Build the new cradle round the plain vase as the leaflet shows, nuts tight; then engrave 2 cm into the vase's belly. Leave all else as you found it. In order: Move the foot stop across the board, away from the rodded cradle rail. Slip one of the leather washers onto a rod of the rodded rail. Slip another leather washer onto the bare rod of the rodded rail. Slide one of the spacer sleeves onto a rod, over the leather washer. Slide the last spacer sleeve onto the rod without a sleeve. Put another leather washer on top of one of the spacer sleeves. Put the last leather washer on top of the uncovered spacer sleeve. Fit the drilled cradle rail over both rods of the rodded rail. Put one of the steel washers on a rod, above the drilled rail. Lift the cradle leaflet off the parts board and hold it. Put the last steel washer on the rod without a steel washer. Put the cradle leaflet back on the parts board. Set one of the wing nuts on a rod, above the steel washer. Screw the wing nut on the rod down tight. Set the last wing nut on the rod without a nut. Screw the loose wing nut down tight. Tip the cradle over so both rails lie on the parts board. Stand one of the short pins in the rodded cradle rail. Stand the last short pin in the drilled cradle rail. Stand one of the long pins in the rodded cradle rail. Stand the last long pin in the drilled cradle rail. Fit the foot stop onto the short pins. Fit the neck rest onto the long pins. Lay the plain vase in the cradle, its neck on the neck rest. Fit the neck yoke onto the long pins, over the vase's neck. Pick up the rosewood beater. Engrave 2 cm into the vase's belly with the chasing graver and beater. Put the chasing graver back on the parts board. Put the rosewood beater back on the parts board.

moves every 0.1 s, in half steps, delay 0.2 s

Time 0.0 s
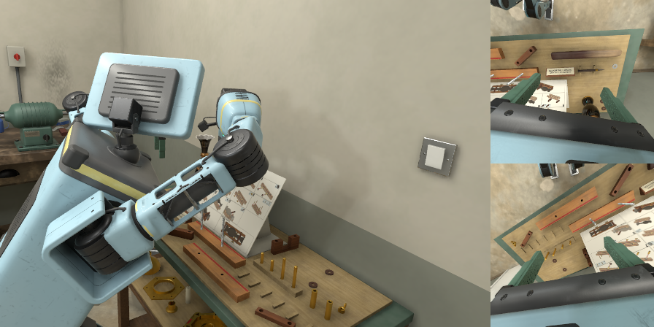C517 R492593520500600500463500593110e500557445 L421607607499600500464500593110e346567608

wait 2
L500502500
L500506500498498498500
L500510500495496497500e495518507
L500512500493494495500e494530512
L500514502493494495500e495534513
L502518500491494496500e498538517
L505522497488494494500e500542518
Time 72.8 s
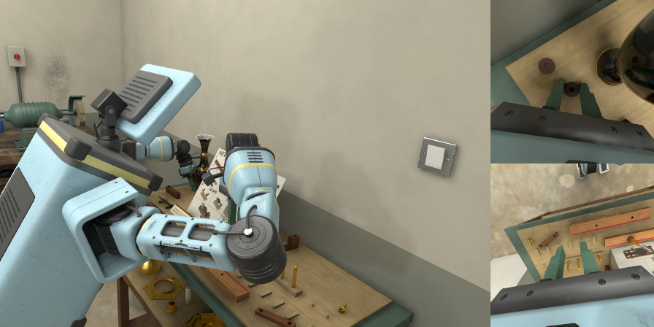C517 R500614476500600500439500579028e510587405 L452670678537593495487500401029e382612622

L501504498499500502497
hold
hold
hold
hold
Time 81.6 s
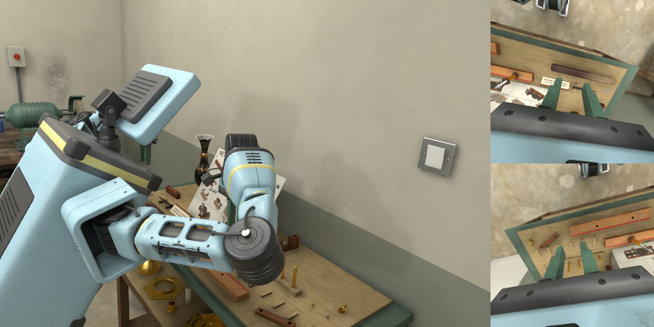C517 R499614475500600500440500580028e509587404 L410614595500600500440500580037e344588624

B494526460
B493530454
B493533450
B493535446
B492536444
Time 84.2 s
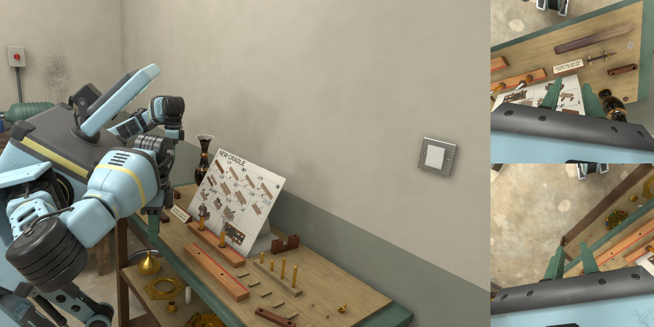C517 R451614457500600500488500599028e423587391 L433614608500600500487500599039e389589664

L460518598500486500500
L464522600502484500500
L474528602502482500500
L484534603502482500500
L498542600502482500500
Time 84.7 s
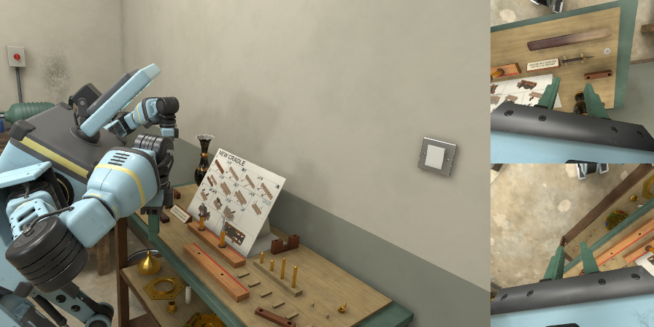C517 R451614457500600500488500599028e423587391 L423618632500600500474500597044e364596669

L509548596502482498500
L521554593502482498500
L530556588502482500500
L538558585502482500500
L545560582502484498500
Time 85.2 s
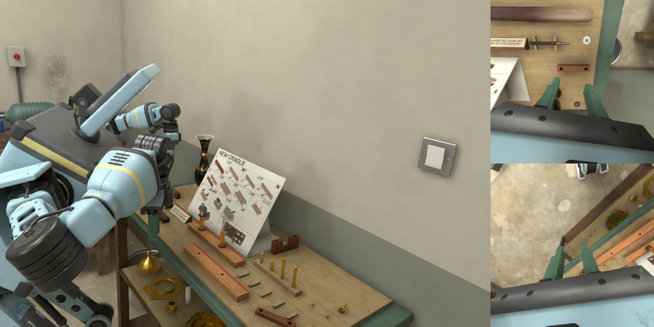C517 R451614457500600500488500599028e423587391 L423630658500600500458500591044e350598668

L556560573500486498500
L567556564500486498500
L578554554502488500500
L587552545502492500500e589508498
L592552535500494498500e595508493
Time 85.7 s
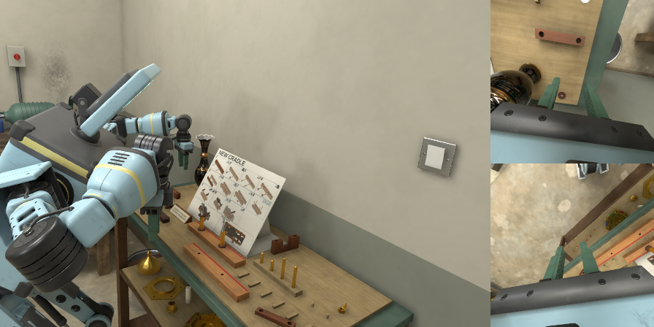C517 R451614457500600500488500599028e423587391 L436646679500600499445500584044e360599669

L587550528502494498500e590510487
L560548517502496498500e566508490
L534542506e531510492
L514524502e514506498
L506510499
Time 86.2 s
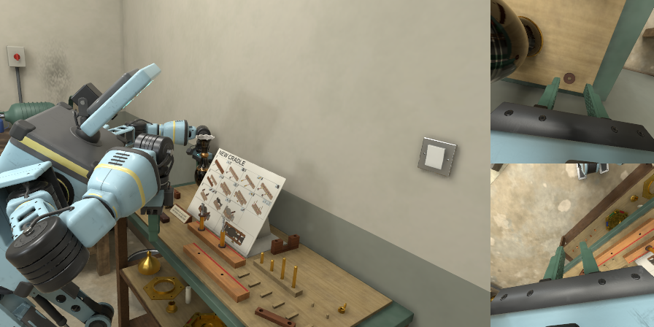C517 R451614457500600500488500599028e423587391 L456660689499600500440500580044e382602667

hold
hold
L502514500
L502528500
L502532500
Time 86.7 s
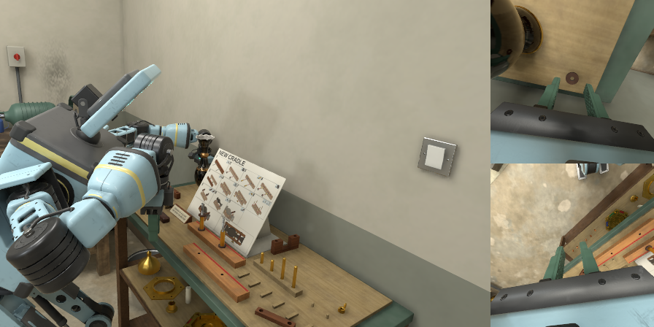C517 R451614457500600500488500599028e423588391 L458663689500600500440500580044e384602667

L502526500
L502522500
L500520500
L500512500
hold
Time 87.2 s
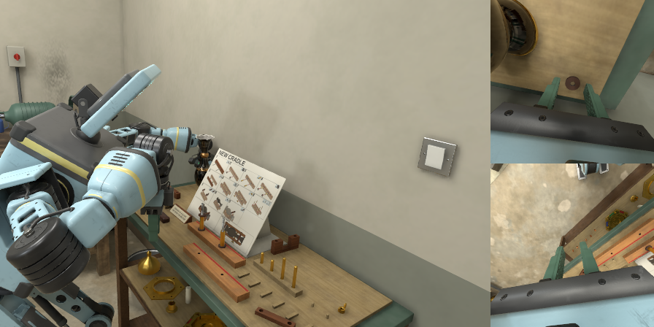C517 R451614457500600500488500599028e423588391 L459670689500600500440500580044e385604666

hold
L500502500
hold
hold
hold
L500502500
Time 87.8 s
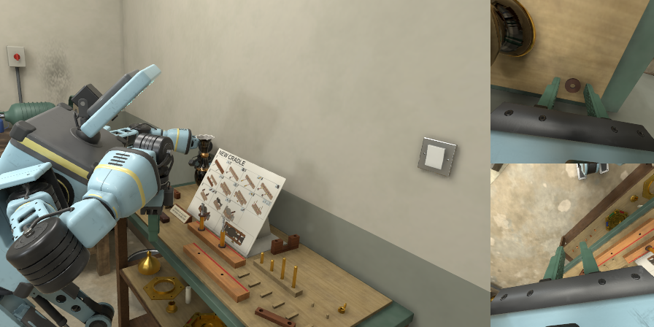C517 R451614457500600500488500599028e423588391 L459672689500600500440500580044e386605666

hold
L500502500
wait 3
L500502500500500500497
hold
L500502500500500500497
hold
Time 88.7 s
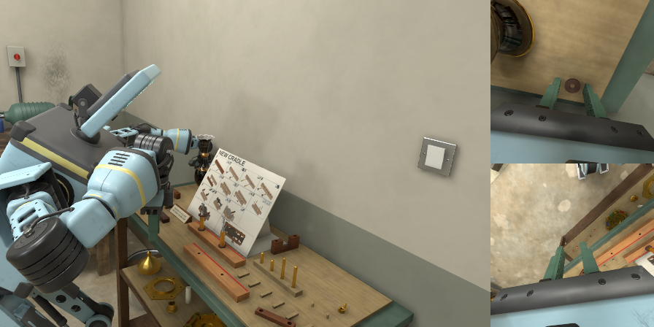C517 R451614457500600500488500599028e423588391 L459672689500600500440500580041e386605666

L500502500500500500497
hold
L500502500500500500497
hold
L500502500500500500497
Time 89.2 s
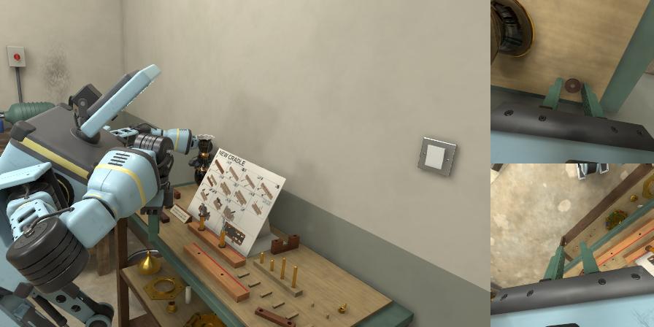C517 R451614457500600500488500599028e423588391 L459672689500600500440500580032e386605666

hold
L500502500500500500497
hold
L500502500500500498497
hold
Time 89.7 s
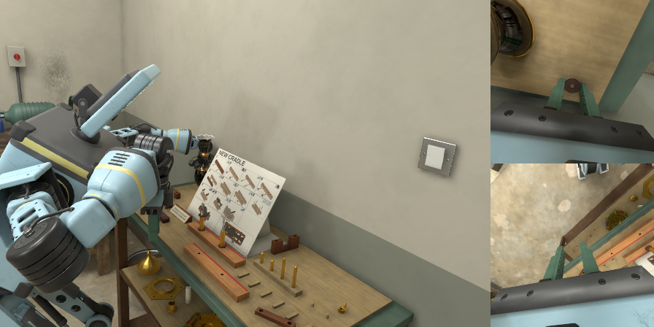C517 R451614457500600500488500599028e423588391 L459672689500600500440500580027e386605666

hold
hold
L490478501
L476452499
L446440494
L421442487
